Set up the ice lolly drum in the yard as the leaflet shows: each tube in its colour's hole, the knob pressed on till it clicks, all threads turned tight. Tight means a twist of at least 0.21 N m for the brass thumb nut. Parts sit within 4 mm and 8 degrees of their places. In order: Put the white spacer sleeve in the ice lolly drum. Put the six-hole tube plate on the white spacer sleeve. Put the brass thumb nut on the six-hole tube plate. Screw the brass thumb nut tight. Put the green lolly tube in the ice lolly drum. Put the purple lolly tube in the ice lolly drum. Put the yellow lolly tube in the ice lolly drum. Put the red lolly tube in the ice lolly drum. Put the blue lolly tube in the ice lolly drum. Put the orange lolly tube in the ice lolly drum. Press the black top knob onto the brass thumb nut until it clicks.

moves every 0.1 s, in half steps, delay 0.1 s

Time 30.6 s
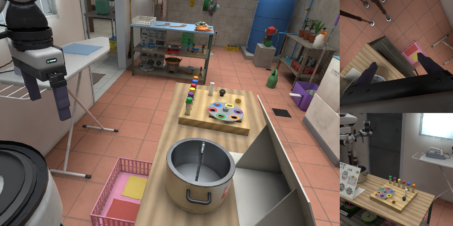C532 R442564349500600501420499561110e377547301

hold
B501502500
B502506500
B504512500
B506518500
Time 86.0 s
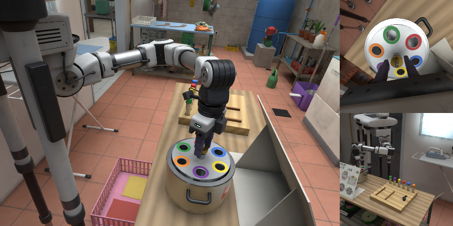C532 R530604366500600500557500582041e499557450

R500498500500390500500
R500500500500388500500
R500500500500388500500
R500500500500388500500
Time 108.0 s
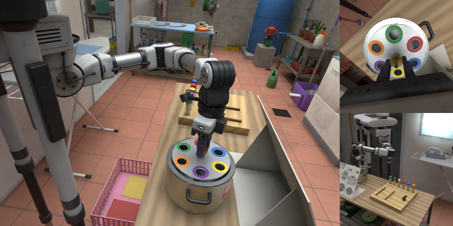C532 R531604366501600500553500585031e499561450

R500500500500498500500
hold
hold
hold
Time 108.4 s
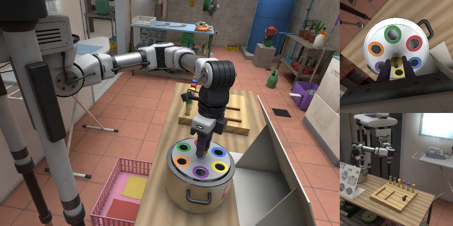C532 R531604366500600500555500583031e499560450

hold
R500500500500518500500e496472501
R500500500500534500500
R500500500500530500500e498484501
hold
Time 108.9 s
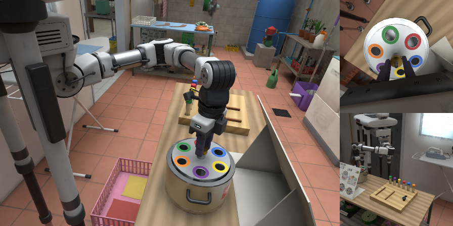C532 R531604366500600500566500575031e499557450

hold
hold
R500500500500502500518
hold
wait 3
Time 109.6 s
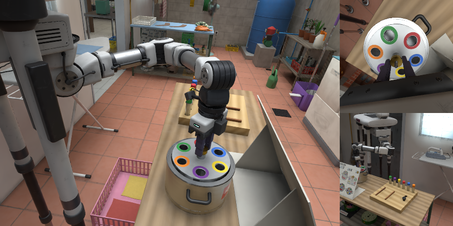C532 R531604366500600500568500574031e499557450

hold
R500500500500502500500
hold
R500500500500498500500
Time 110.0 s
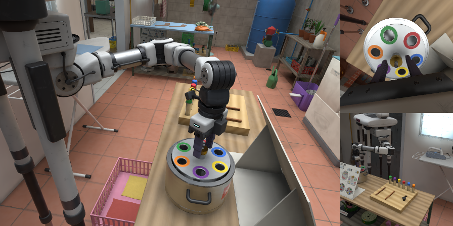C532 R531604366500600500568500573049e499557450

R500500500500480500500
R500500500500458500500
R501500502500430500500
R500500500500408500500
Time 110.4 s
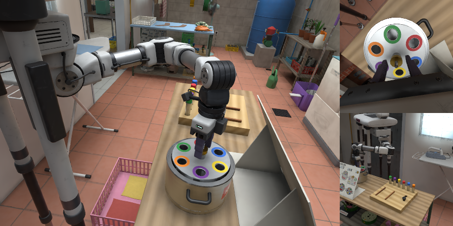C532 R531604366500600500552500585049e499556450

R500500500499398498500
R500500500500398500500
R500498500500398500500
R502498499500396500500
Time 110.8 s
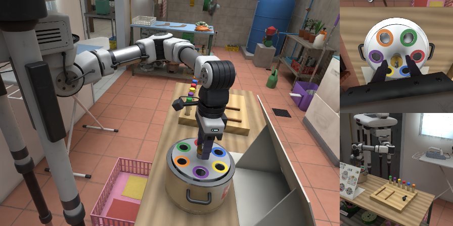C532 R531604366500600500483500599049e498553450

R500500500500396500500
R500500500500396500500
R500500500499398498500
R500500500499398498500e496488501
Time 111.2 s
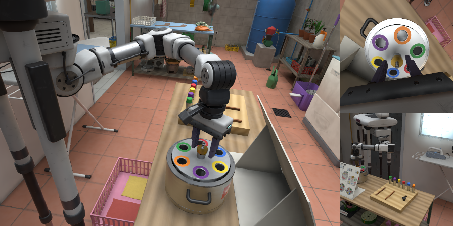C532 R531604366500600500421500561049e497548450

R500500500500398500500
R500500500500396500500
R500498500500396500500
R500498500499398498500
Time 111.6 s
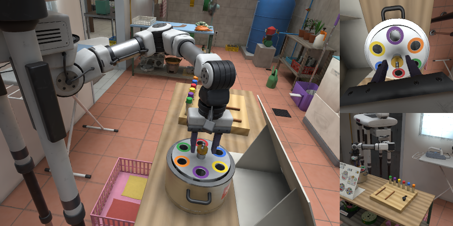C532 R531604366501600500400501491049e496545450

R500500500499398498500
R500500500500400500500
R500500500500416500500
R502500499500440500500
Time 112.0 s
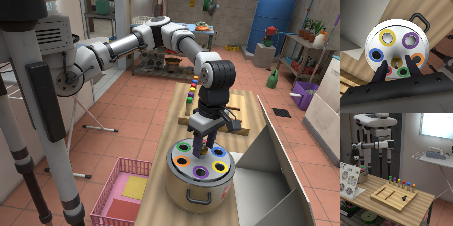C532 R531604366500600501431501428049e495539449

R500500500500468500500
hold
hold
hold
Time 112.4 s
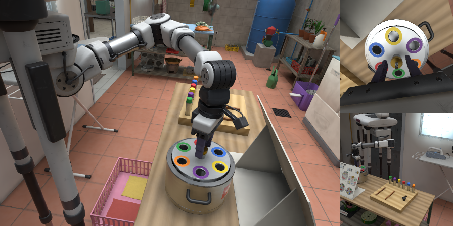C532 R531604366500600501447501415049e495537449

R500476500
R501452502499498498500
R500434515499488496500e482484516
R499436534498480494497e476504532
R497462568498472492500e456512555
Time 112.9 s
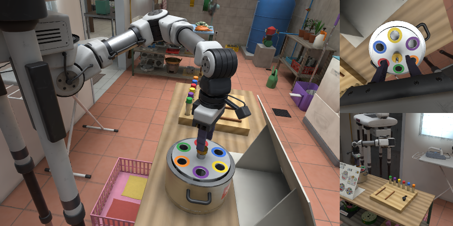C532 R531596367502600500449501414049e493534450

R497494595499468490500e436510571
R497512609500466487500
R495516610500466487500
R496516612501466489500
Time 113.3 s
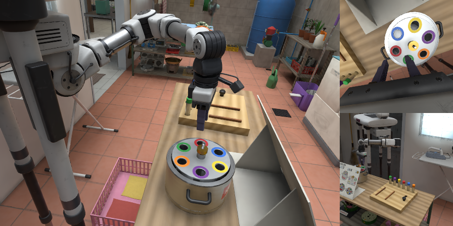C532 R531592385509600500470503405046e481536463

R496516612501464489500
R496516612501464489500
R494516612500466487497
R496514612500466487500
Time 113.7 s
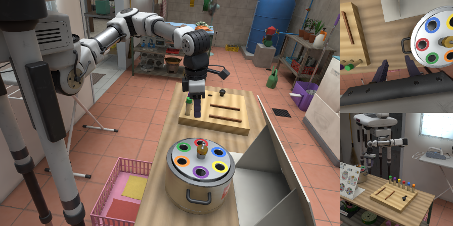C532 R530595407517598503495504400046e463538475

R494514614501466489500
R496514614501466489500
R496516614502466487500
R496516612500466487500e428524517
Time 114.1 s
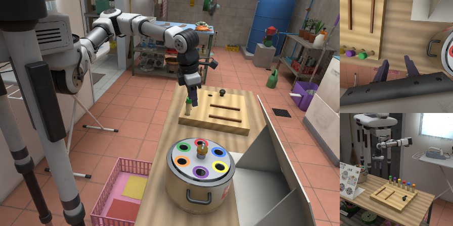C532 R529598431524597508519503402043e444540482

R494516612500466487497e433526514
R494520608501466489500e443526511
R497528597501468489500e456522507
R501536566502476491500e476518503
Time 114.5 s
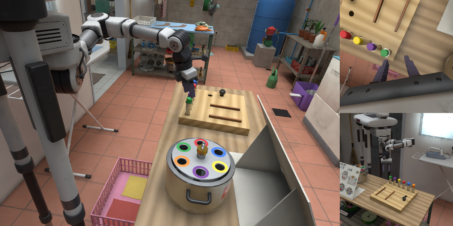C532 R529602454530594514543500410040e430546486

R504538534503486495500e495520504
R503526512e503516503
R502510501502498499500e504504501
hold
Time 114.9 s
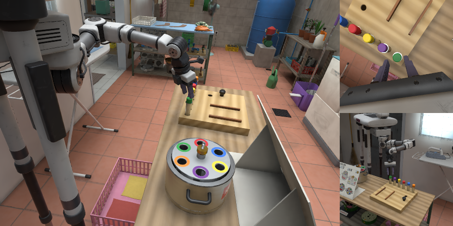C532 R529609463531593519553499415040e427550486

hold
R509512502
R514528504
R514534504
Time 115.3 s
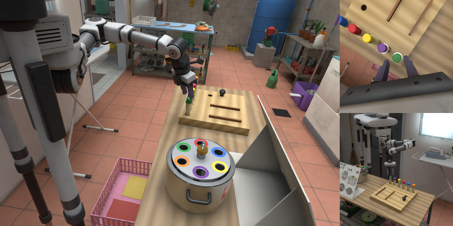C532 R530609463531593519554499416040e428550486

R507530502
R502518501
hold
hold
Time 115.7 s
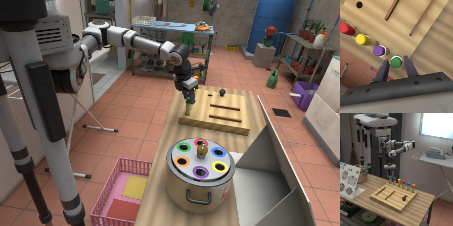C532 R532615463531593519554499416040e430553487

R500500500500500500476
hold
hold
hold
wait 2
